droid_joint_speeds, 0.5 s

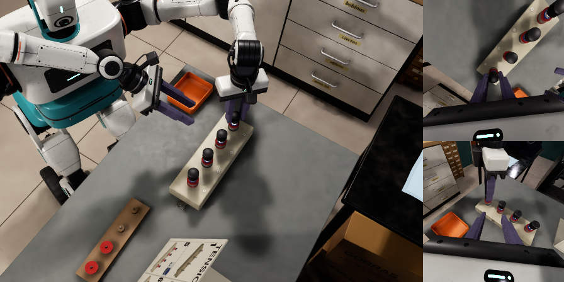R joints 157 2 -124 106 -56 20 42, 440 150 157, 49 55 -67, 75 -66 0, 46. L joints 115 42 -91 79 -74 109 -163, 504 267 109, 0 -1 -100, -37 -93 0, 29. Torso joints 200. Base. Camera 957 -275 1135, -36 36 -86, 63 77 6

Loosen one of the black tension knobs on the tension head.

[0.00, 0.00, 0.00, 0.00, 0.00, 0.01, 0.00, 0.64, 0.12, -0.02, -0.19, -0.02, 0.10, -0.07, 1.02, 0.85, -0.001, 0.000, 0.000, 0.000]
